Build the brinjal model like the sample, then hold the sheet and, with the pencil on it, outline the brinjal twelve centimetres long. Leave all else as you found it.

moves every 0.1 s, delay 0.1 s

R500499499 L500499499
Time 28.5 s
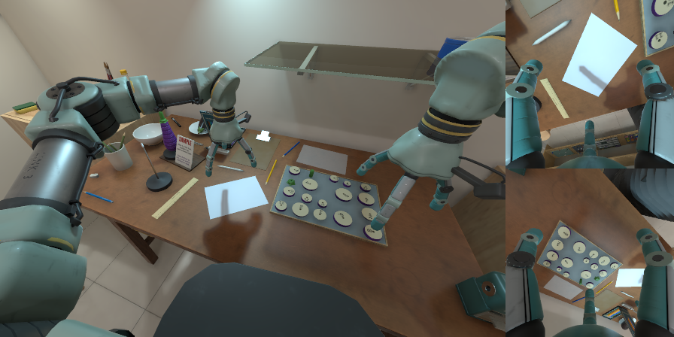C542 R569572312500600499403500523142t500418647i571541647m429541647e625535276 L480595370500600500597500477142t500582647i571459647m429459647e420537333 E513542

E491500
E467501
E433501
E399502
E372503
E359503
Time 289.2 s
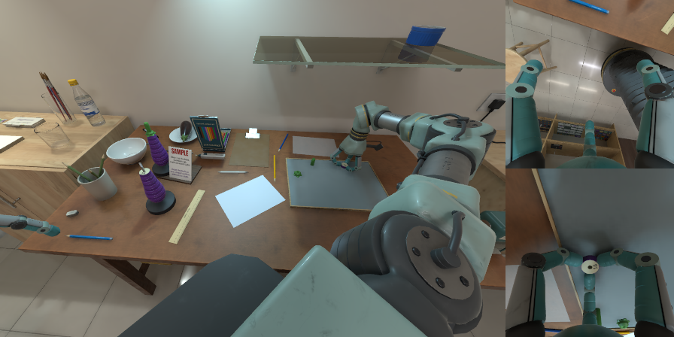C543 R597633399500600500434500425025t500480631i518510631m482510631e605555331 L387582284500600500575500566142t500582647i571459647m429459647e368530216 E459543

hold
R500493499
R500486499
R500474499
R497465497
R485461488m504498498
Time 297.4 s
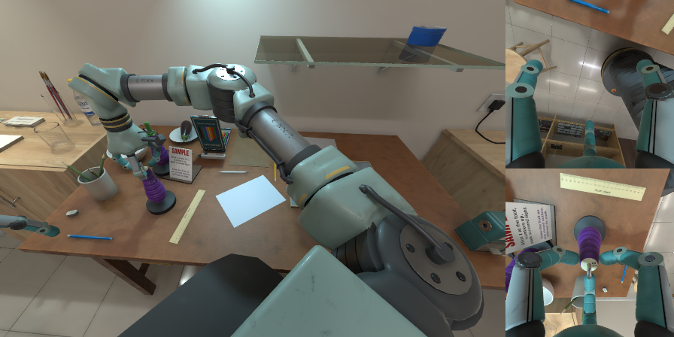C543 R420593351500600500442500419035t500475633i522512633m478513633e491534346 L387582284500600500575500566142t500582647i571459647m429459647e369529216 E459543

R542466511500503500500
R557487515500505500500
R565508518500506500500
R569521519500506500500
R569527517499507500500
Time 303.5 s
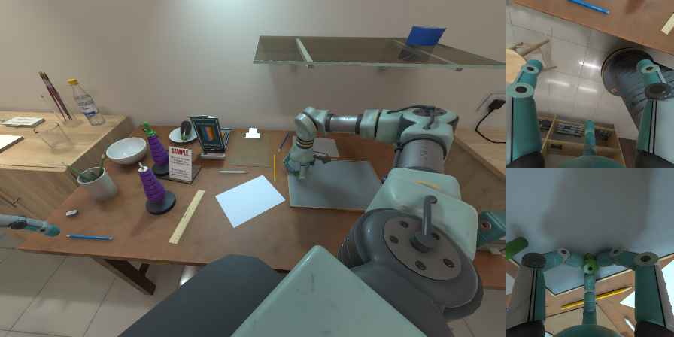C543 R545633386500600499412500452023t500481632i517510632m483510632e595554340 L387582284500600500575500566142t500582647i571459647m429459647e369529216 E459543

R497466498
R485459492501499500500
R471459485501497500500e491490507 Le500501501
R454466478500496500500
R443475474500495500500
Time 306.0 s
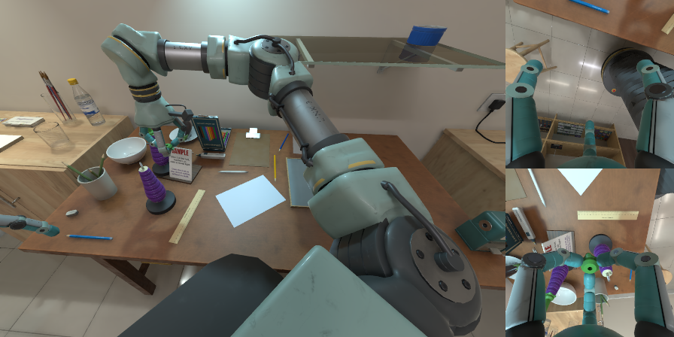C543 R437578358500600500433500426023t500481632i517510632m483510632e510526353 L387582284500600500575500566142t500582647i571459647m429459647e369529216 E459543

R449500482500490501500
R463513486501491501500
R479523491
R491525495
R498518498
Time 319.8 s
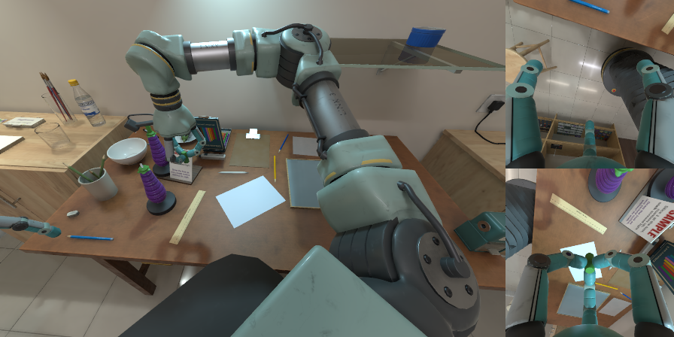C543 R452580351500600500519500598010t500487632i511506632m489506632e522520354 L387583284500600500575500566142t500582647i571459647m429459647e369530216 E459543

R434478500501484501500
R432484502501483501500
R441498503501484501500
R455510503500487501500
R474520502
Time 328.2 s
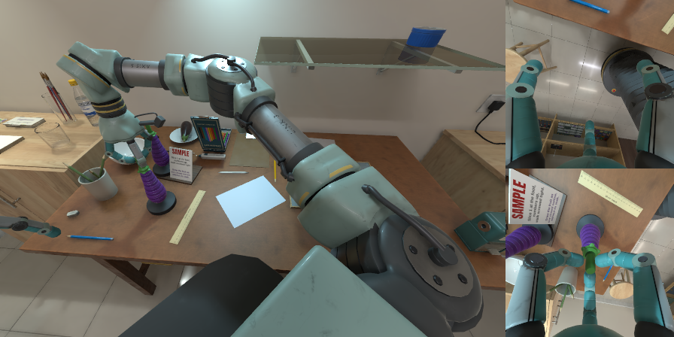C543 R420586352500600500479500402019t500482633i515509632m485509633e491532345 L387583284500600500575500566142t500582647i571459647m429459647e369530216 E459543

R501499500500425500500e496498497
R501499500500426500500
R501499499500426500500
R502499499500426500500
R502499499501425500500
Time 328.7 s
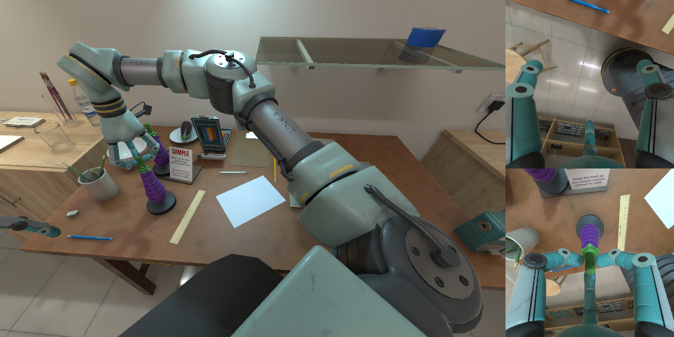C543 R420586352500600499572500430019t500482633i515509632m485509633e491529344 L387583284500600500575500566142t500582647i571459647m429459647e369530216 E459543

R502498499501425500500
R502498499501425500500
R502498499500426499500
R501499500500426499500
R501499500500426500500
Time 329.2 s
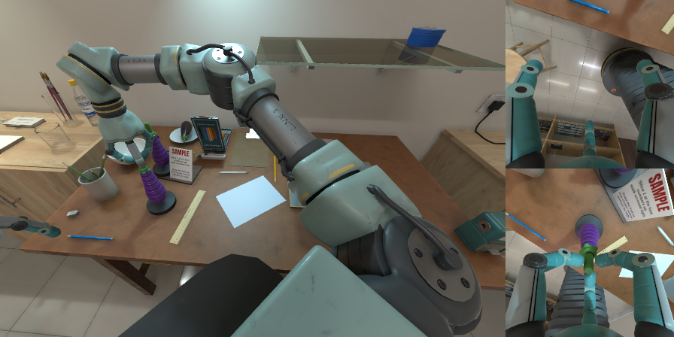C543 R420585352500600500597500524019t500482633i515509632m485509633e491527344 L387583284500600500575500566142t500582647i571459647m429459647e369530216 E459543

R501499500500425500500
R502499499500425500500
R502499499500425500500
R502499499500425499500
R501498499500427500500
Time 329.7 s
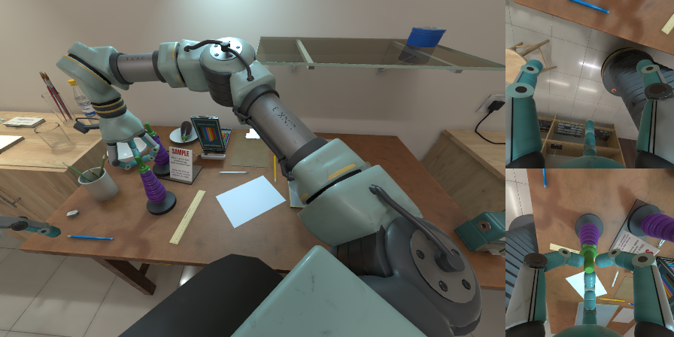C543 R420586352500600500532500595019t500482633i515509632m485509633e491525343 L387583284500600500575500566142t500582647i571459647m429459647e369530216 E459543

R501498499500432500500
R502498500500442500500
R502499500500460500500
R502499500500478500500
hold
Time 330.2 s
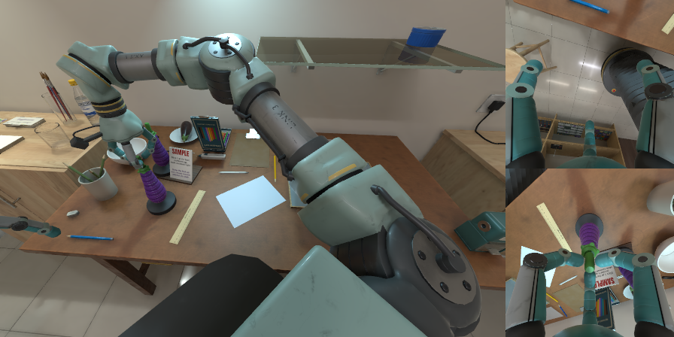C543 R420585352500600500454500589019t500482633i515509632m485509633e491523342 L387583284500600500575500566142t500582647i571459647m429459647e369530216 E459543

Rt500505500i497498500m504498500
Ri496498500
Rt500505500i496498500m504497500
R502500499t500499499i498499500m504497500
Rt500499499i501500500m504497500
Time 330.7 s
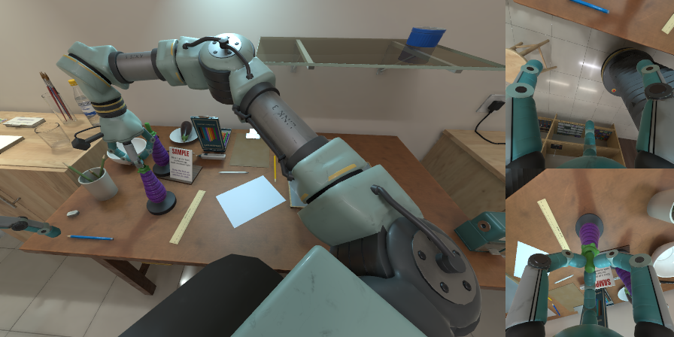C543 R420585352500600500450500587012t500486633i513508633m489507633e491523342 L387583284500600500575500566142t500582647i571459647m429459647e369530216 E459543

Rt500503498i497498498m502499498
Rt500506497i494497496m504498496
Rt500507497i492496495m505497495
Rt500504498i495496497m504498497
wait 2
R501499500500515500500
R501499500500532500500
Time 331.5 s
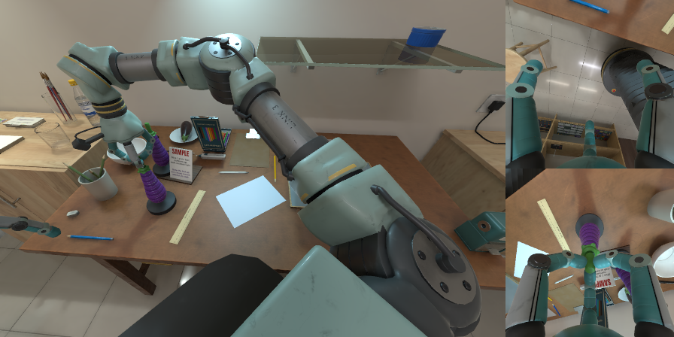C543 R420586352500600500451500587010t500487632i512507632m490506632e491523343 L387583284500600500575500566142t500582647i571459647m429459647e369530216 E459543

R501499500500551500500
R501499500500563500500e497507500
R501499500500570500500
R501499500500573501500t500504498i493497496m505496497
R501499500500574501500t500505497m505496496
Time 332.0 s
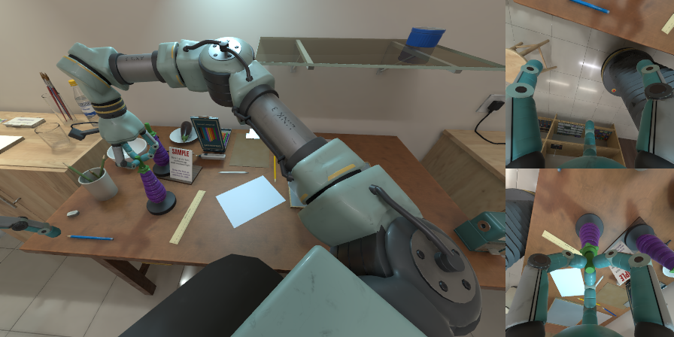C543 R420586352500600500520500598010t500486632i512506632m490506632e490525343 L387583284500600500575500566142t500582647i571459647m429459647e369530216 E459543

R501499500500575501500i493496495
R502499500500575500500
R502499500500575500500
R502499500500574500500m506496496e497509501
R501499500500574500500
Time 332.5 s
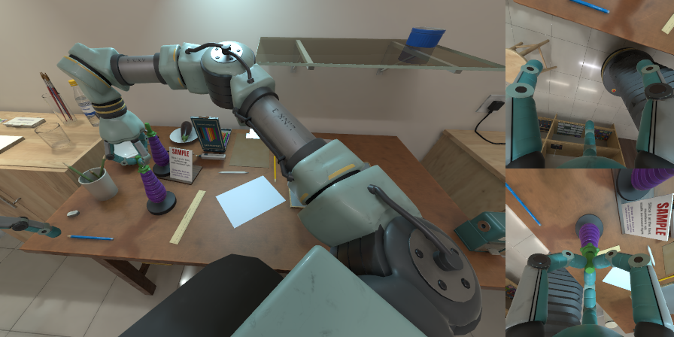C543 R420586352500600500594500535010t500486632i512506632m490506632e491526343 L387583284500600500575500566142t500582647i571459647m429459647e369530216 E459543

R502499500500574500500
R502499500500575500500
R502499500500575501500
R502499500500575501500
R502499500500575500500
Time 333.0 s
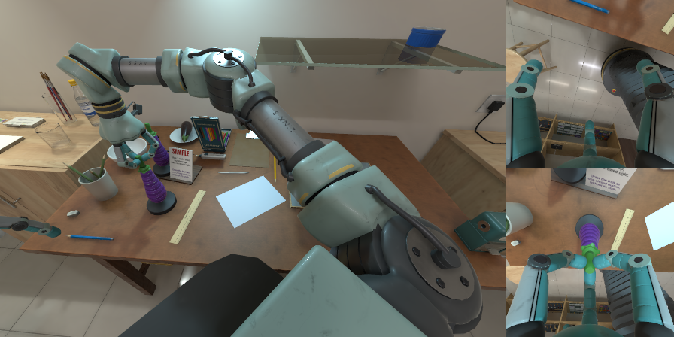C543 R420586352500600500580500440010t500486632i512506632m490506632e491529344 L387583284500600500575500566142t500582647i571459647m429459647e369530216 E459543

R502499500500574500500
R502499500500574500500
R502499500500574500500e496512501
R502498500500575500500
R502498500500575500500
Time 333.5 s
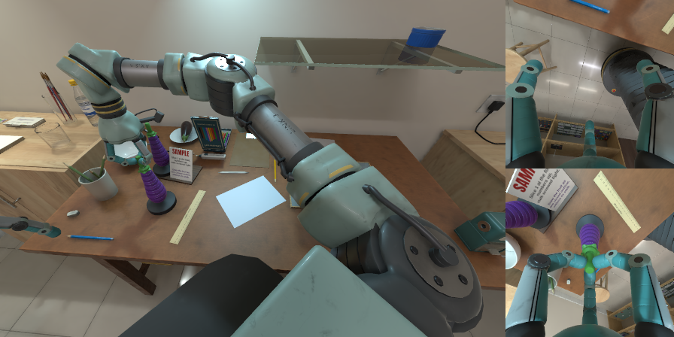C543 R420586352500600500492500400010t500486632i512507632m490506632e491531345 L387583284500600500575500566142t500582647i571459647m429459647e369530216 E459543

R502499500500575501500
R502499500500574501500
R503498500500574501500
R503498500500573500500
R503498500500568500500
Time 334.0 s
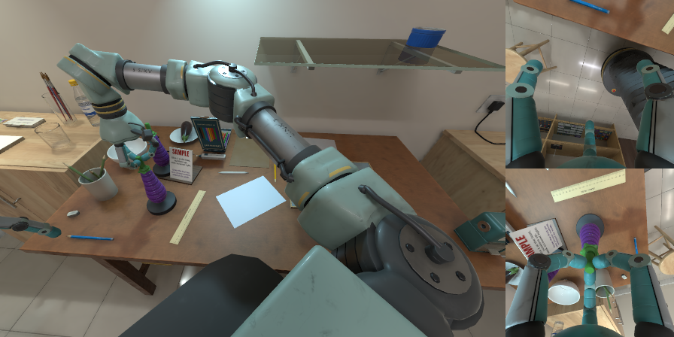C543 R420586352500600500412500453010t500487632i512507632m490506632e491535346 L387583284500600500575500566142t500582647i571459647m429459647e369530216 E459543

R502498499500559500500t500504499i494497497m504496497
R502498499500540501500t500501499i498499499m502499499
R502498499500522501500t500499500i501500500m499500500
Rt500498499i502501499m498501499
R502499499500503500500t500496499i502501499m497501499
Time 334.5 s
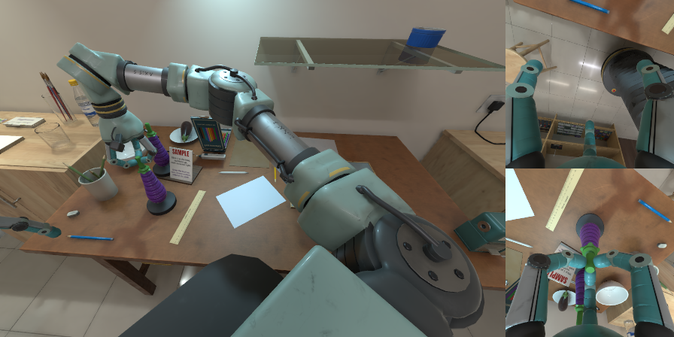C543 R420586352500600500401500515013t500486633i513508633m489507633e490537346 L387583284500600500575500566142t500582647i571459647m429459647e369530216 E459543

Rt500497500
Ri501501500
Ri501500500m498501500
R501499500500497500500
R502499500500484500500m498501501
R502499500500468500500
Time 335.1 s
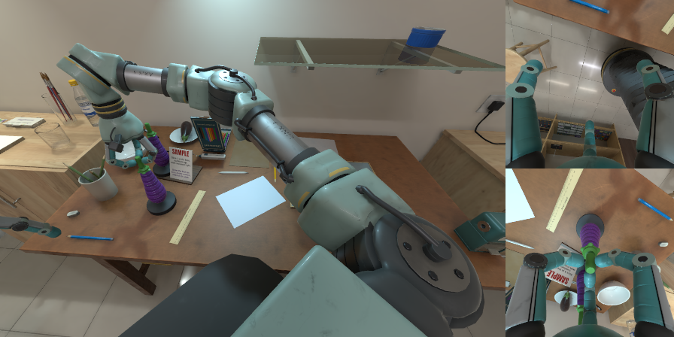C543 R420586352500600500401500515019t500482632i515508632m485509632e490537346 L387583284500600500575500566142t500582647i571459647m429459647e369530216 E459543

R502498499500450500500
R501498499500437500500
R501498499500430500500
R501499499500427500500
R502499499500426500500
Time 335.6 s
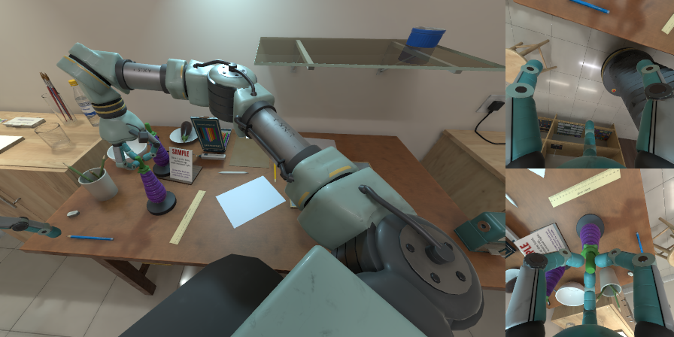C543 R420586352500600500416500446019t500482632i515508632m485509633e490535346 L387583284500600500575500566142t500582647i571459647m429459647e369530216 E459543

R502499500500425500500
R502498500500425500500
R502499500500426500500
R501499499500426500500e496497497
R501498499500426500500
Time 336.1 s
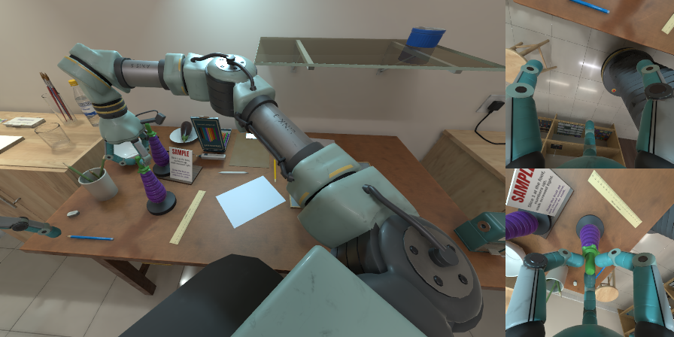C543 R420586352500600500500500400019t500482632i515508632m485509633e491531345 L387583284500600500575500566142t500582647i571459647m429459647e369530216 E459543

R501499499500425500500
R502499500500425500500
R502499499500425500500
R502499500500426500500
R501498499500426500500
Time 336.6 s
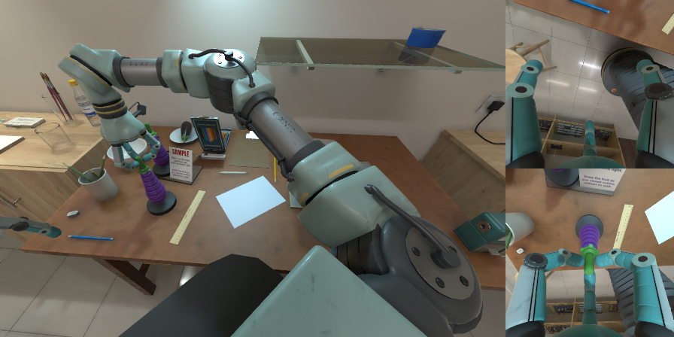C543 R420586352500600499585500447019t500482632i515508632m485509633e491529344 L387583284500600500575500566142t500582647i571459647m429459647e369530216 E459543

R501498499500426500500
R501498499500425500500
R502499499500425500500
R502499499500425500500
R502499500500425500500
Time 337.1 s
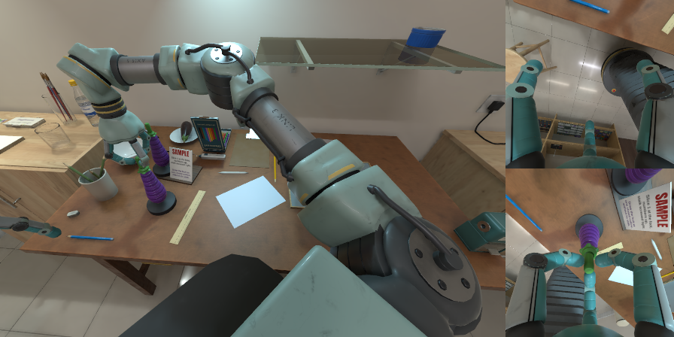C543 R420586352500600500590500543019t500482632i515508632m485509633e491526343 L387583284500600500575500566142t500582647i571459647m429459647e369530216 E459543

R502499500500426500500
R502499500500426500500
R501499499500426500500
R501498499500426500500
R501498499500432500500
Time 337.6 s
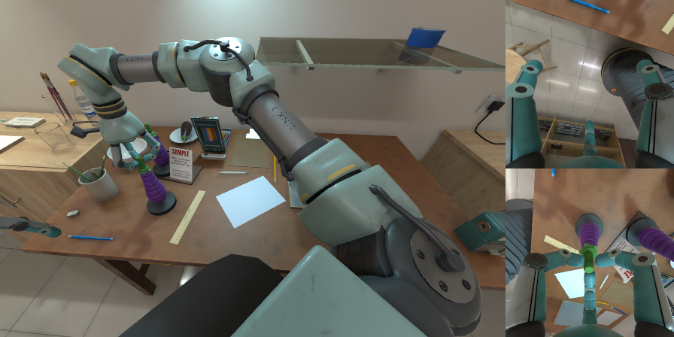C543 R420586352500600500512500599019t500482632i515508632m485509633e491525343 L387583284500600500575500566142t500582647i571459647m429459647e369530216 E459543

R502498500500441500500
R502499499500460500500
R502499499500478500500
hold
Rt500504500i497499500m504498500
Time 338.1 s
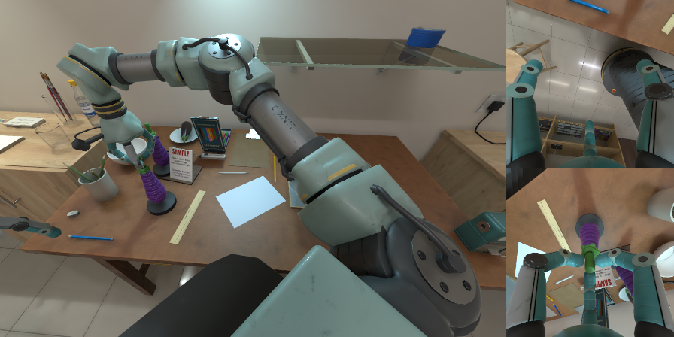C543 R420586352500600500450500587019t500482632i515508632m485509633e491523342 L387583284500600500575500566142t500582647i571459647m429459647e369530216 E459543

R502499500t500505500i496498500
R502500500500500500500t500505500m504497500
Rt500499500m504497500
Ri501501500m504497500
Rt500502498i497499498m502499498
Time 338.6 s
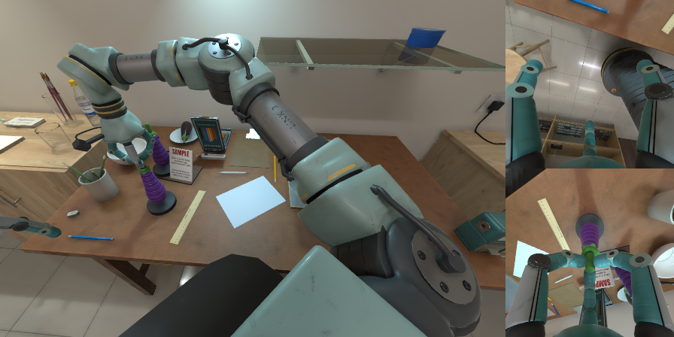C543 R420586352500600500450500586012t500485633i513507633m489506633e491523342 L387583284500600500575500566142t500582647i571459647m429459647e369530216 E459543

Rt500505497i494497496m504498496
Rt500505498
Ri495497497
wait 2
R501499500500516500500
R501499500500532500500e497507500
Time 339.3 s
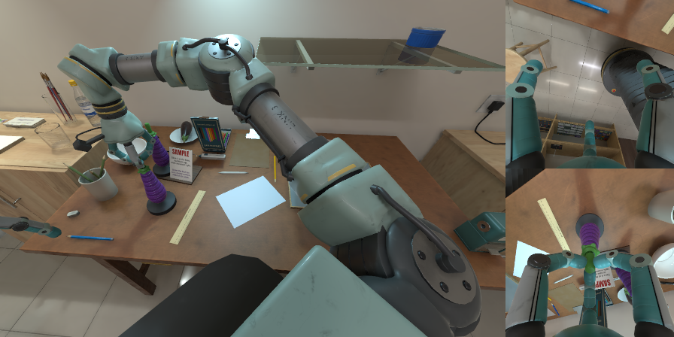C543 R420586352500600500450500586010t500487632i512507632m490506632e491524342 L387583284500600500575500566142t500582647i571459647m429459647e369530216 E459543

R501499500500551500500
R501499500500563501500
R501499500500570501500t500504498i495496497
R501499500500574501500i494496497m505497497
R501499499500574500500t500505497i494496496m505497496
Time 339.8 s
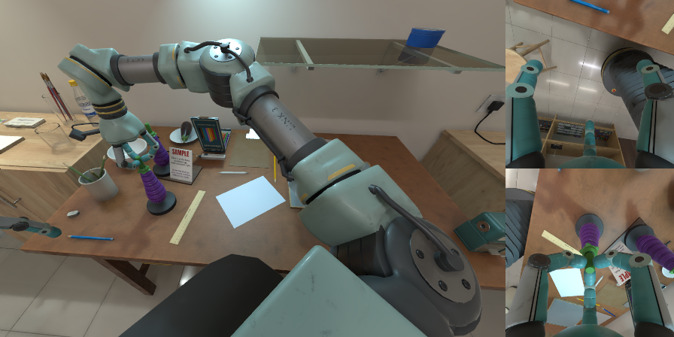C543 R420586352500600500520500598010t500486632i512506632m490506632e491525343 L387583284500600500575500566142t500582647i571459647m429459647e369530216 E459543

R501499500500575500500
R502499500500575500500
R502499500500575500500
R502499500500575500500
R502499500500574500500
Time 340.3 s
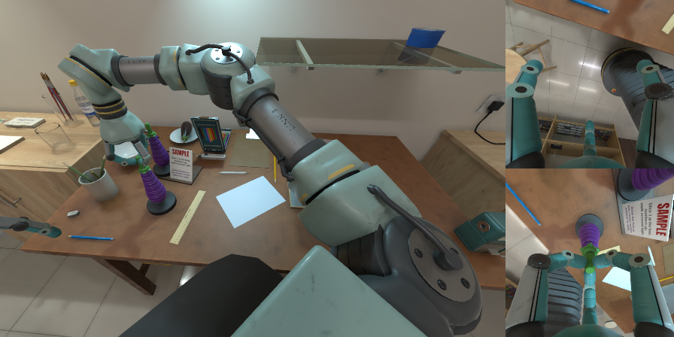C543 R420586352500600500593500536010t500487632i512506632m490506632e491526344 L387583284500600500575500566142t500582647i571459647m429459647e369530216 E459543

R502499500501575501500e498510502
R502499500501575501500
R502499500500575501500
R502499500500575500500
R502499501500575500500
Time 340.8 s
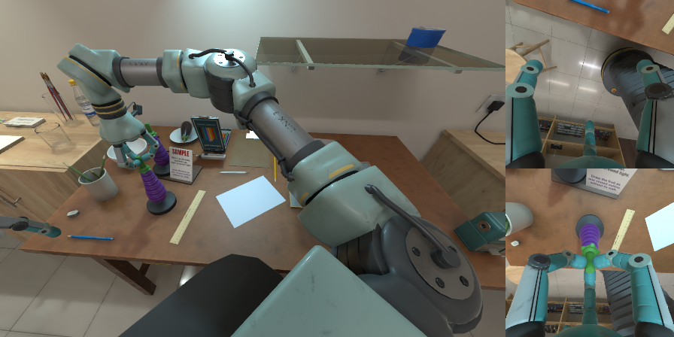C543 R420586352500600500580500440010t500487632i512506632m490506632e491529345 L387583284500600500575500566142t500582647i571459647m429459647e369530216 E459543

R502499500500574500500
R502499500500574501500
R502499500500574501500
R502498500500575501500
R502498500500575501500
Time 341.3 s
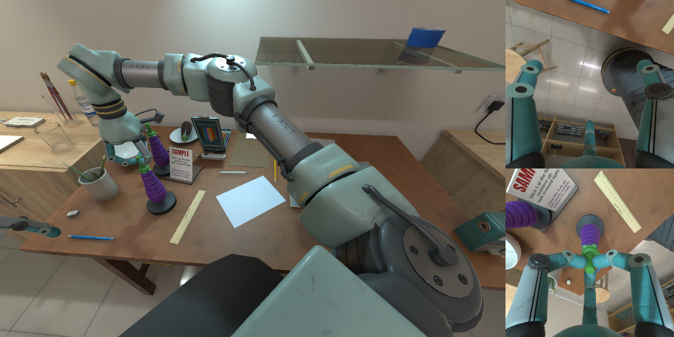C543 R420586352500600500492500400010t500487632i512506632m490506632e491531345 L387583284500600500575500566142t500582647i571459647m429459647e369530216 E459543

R502498500500575501500
R502499500500575501500i494495496m505495497
R503498499499575500500
R503498499499574501500e496513501
R503498499500568500500
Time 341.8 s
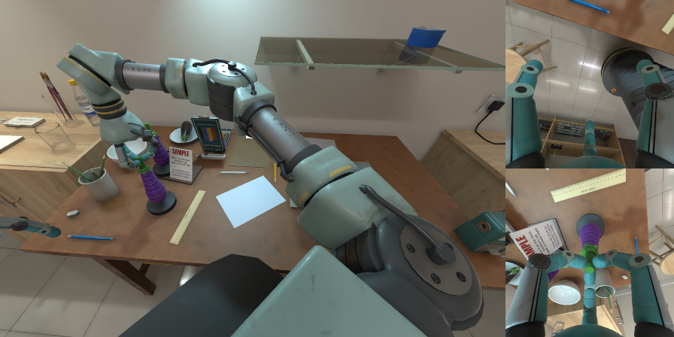C543 R420586352500600500411500454010t500487632i512506632m490506632e491534346 L387583284500600500575500566142t500582647i571459647m429459647e369530216 E459543

R502499499500558501500t500504498i495496497m503497497
R502498499500540500500t500501499i498499499m501499499
Rt500499500i501500500m499500500
R502499499500509500500t500498500i502501500m498501500
Rt500496500i503501500m497501500
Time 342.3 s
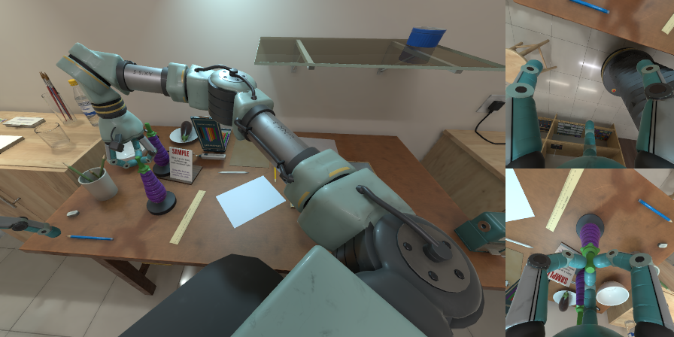C543 R420586352500600500401500515013t500486632i514507633m489507633e490537346 L387583284500600500575500566142t500582647i571459647m429459647e369530216 E459543

hold
Rt500498500i501501500
Rm498501500
R502499500500497500500
R502498500500484500500
R502498500500468500500
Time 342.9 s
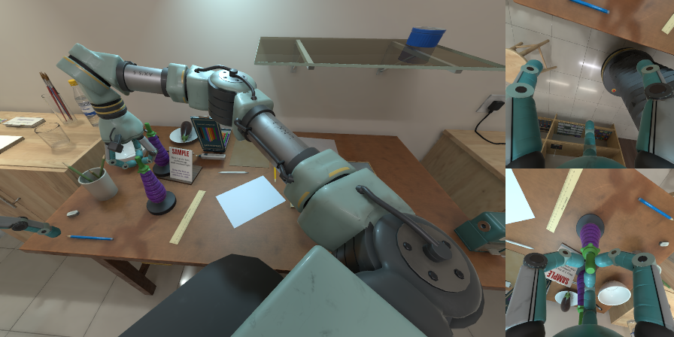C543 R420586352500600500401500516019t500482632i515508633m485509633e490537346 L387583284500600500575500566142t500582647i571459647m429459647e369530216 E459543

R501498500500450500500
R501499499500437500500
R501499499500430500500
R501498499500427500500
R502499499500426500500
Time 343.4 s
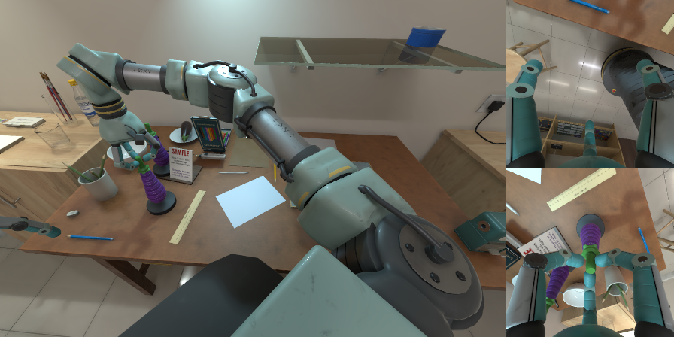C543 R420586352500600500411500455019t500482632i515508633m485509633e490535346 L387583284500600500575500566142t500582647i571459647m429459647e369530216 E459543

R502498500500426500500
R502499499500425500500
R502499500500426500500
R501499499500425500500
R501498499500426500500
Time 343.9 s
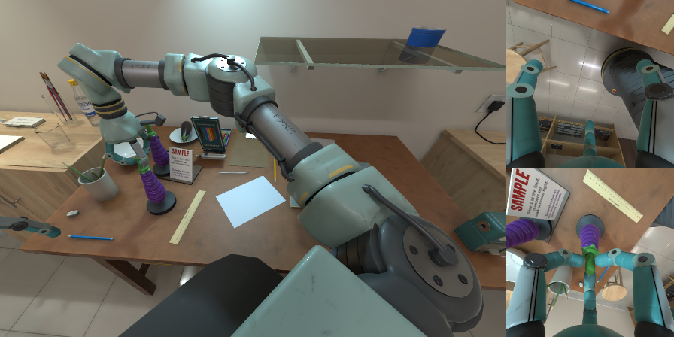C543 R420586352500600500490500400019t500482632i515508633m485509633e491531345 L387583284500600500575500566142t500582647i571459647m429459647e369530216 E459543

R501498499500425500500
R502499499500426500500
R502499500500425500500
R502499500501426500500
R501499500500425500500e496500497
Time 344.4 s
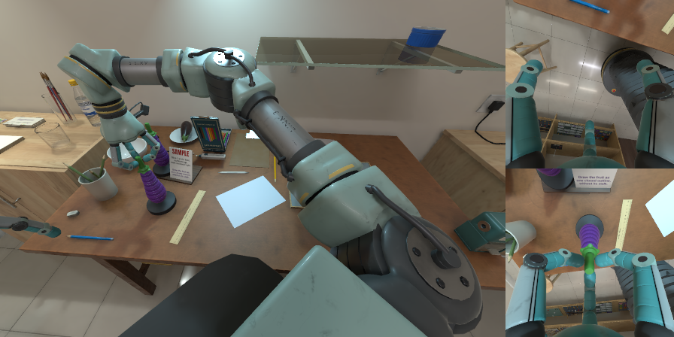C543 R420586352500600500579500438019t500482632i515508633m485509633e491528344 L387583284500600500575500566142t500582647i571459647m429459647e369530216 E459543

R501499499500426500500
R502499499500425499500
R502498499500425500500
R502498499500425500500
R501498499500426500500
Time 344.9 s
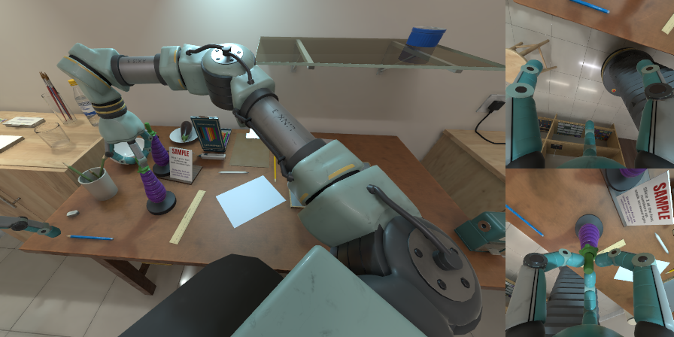C543 R420586352500600500594500534019t500482632i515508633m485509633e491526343 L387583284500600500575500566142t500582647i571459647m429459647e369530216 E459543

R501499500500426500500
R501499499500426500500
R502499500500425500500
R502499499500426500500
R502499499500432500500
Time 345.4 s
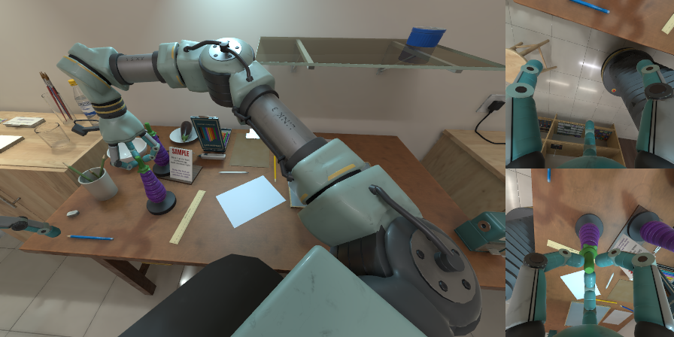C543 R420586352500600500522500598019t500482632i515508633m485509633e491525343 L387583284500600500575500566142t500582647i571459647m429459647e369530216 E459543

R502499500500441500500
R501498500500460500500
R501498500500478500500
hold
R502499499t500504500i496498500m504498500
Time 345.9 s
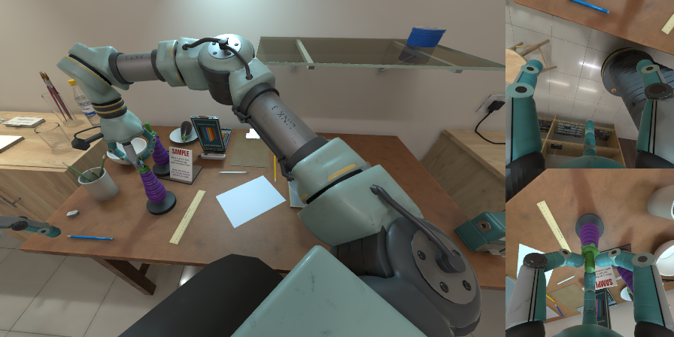C543 R420586352500600500452500588019t500482632i515508633m485509633e491523342 L387583284500600500575500566142t500582647i571459647m429459647e369530216 E459543

Rt500505500m504497500
R502500499t500505500i495498500m504497500
Rt500499500i499500500m505497500
Rt500500499i498499498m502499498
Rt500503498i496497497m504498497
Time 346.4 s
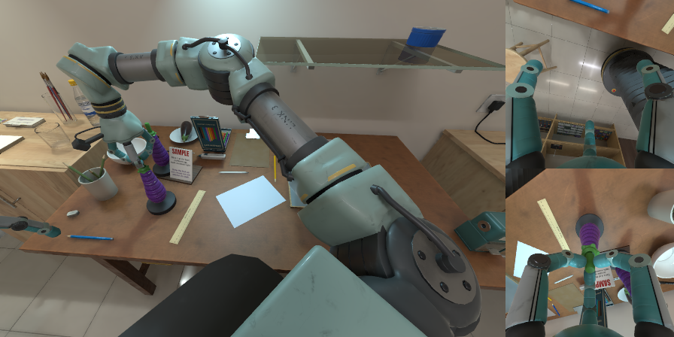C543 R420586352500600500450500587012t500485633i513507633m489506634e491523342 L387583284500600500575500566142t500582647i571459647m429459647e369530216 E459543

Rt500504498i494497496m504498496
hold
Ri495497497
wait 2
R502499500500515500500t500505497i492495495m507496495
R502499500500532500500t500508495i488493492m511494492
R502499500500551500500
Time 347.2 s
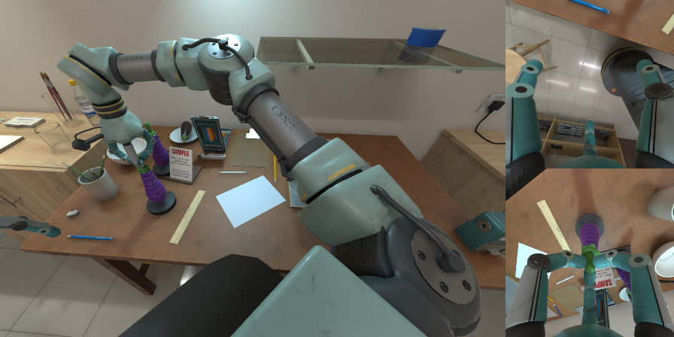C543 R420586352500600500456500590010t500487632i512506632m490506632e491524342 L387583284500600500575500566142t500582647i571459647m429459647e369530216 E459543

R502499499500563501500t500508495i488494491
R502499500500570501500t500509494i487493490m511493491
R501499500500573501500t500510493i485493489m512492490e498508502
R501498500500575500500t500511492i484492487m514491488
R501498500500575500500t500512492i483491487
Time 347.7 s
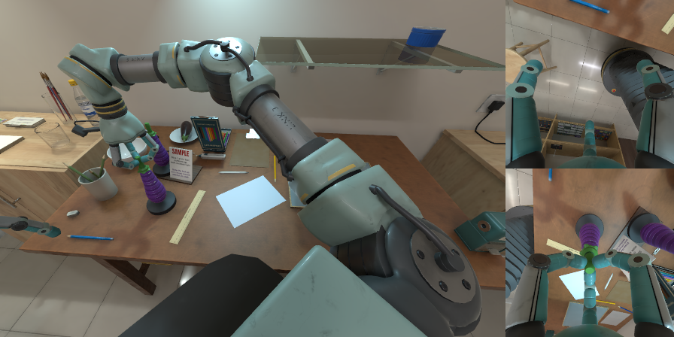C543 R420586352500600500539500592009t500487632i512506632m490506632e491525343 L387583284500600500575500566142t500582647i571459647m429459647e369530216 E459543

R501498500500575500500
R502499500500575500500
R502499500500575500500
R502499500501575500500
R502499500501574501500
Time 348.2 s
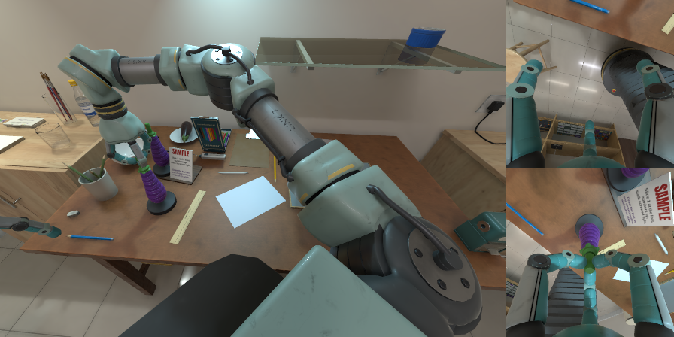C543 R420586352500600499599500516009t500487632i512506632m490506632e491527344 L387583284500600500575500566142t500582647i571459647m429459647e369530216 E459543

R502499500501574501500
R502499500500574501500e498511502
R502499500500575500500
R502499500500575500500
R502498500500575500500
